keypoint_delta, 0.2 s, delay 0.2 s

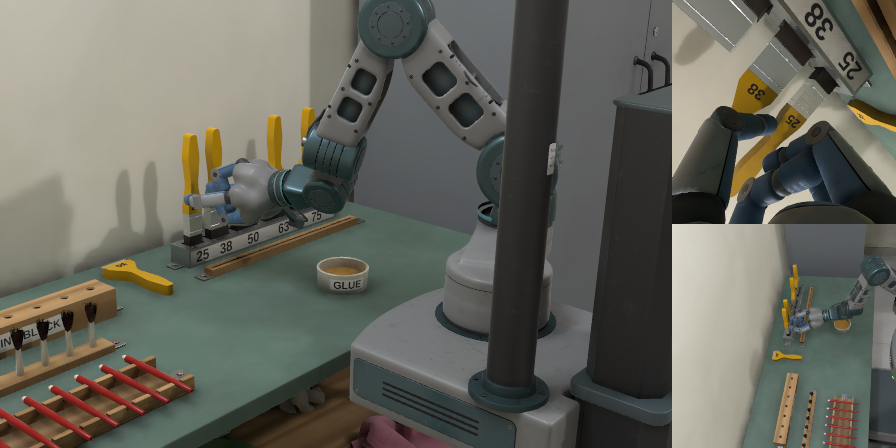R -214 491 1559, -82 25 51, -54 -5 -84, 33, tips 0 -23 157, -15 0 128, 0 28 157, 23 0 97. Base. Camera 615, 1 33 95, 100 -2 0

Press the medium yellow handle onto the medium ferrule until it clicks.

R494484481515547490502505502t500500500i497500497m500501501r501500502 B500500500
